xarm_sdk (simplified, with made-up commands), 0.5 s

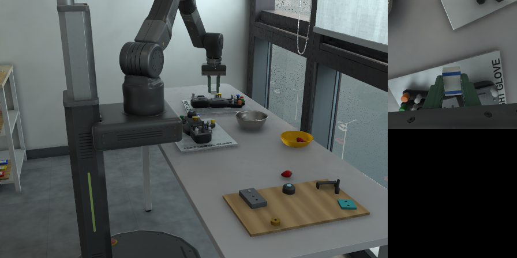R 444 359 123, 0 -1 -100, -95 32 0, 26. Base. Camera -165 -1411 637, 26 90 -35, 96 -28 0
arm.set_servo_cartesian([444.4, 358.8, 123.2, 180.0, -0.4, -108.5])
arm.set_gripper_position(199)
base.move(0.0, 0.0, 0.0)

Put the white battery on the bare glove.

arm.set_servo_cartesian([419.3, 469.1, 95.2, 179.9, 0.0, -97.7])
arm.set_gripper_position(0)
base.move(0.1, -0.1, 0.0)
